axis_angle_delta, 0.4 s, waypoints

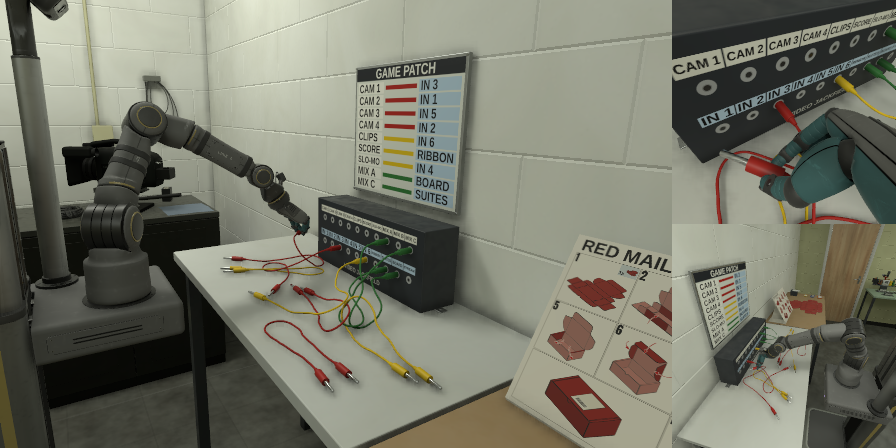R 567 114 116, 32 49 -81, 54 -80 -27, 4, tips 14 27 104, 13 49 106, 5 38 53. Base. Camera -21 -1065 459, 50 83 -24, 86 -51 1

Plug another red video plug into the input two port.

position: 1.1 -2.1 -1.5; rotation: -0.01 -0.04 -1.00 23.5; gripper: 0.0; thumb: 0.1 0.9 -0.2; index: 0.1 -1.0 -0.3; middle: 0.0 -0.1 0.0
base: 0.0 0.0 0.0
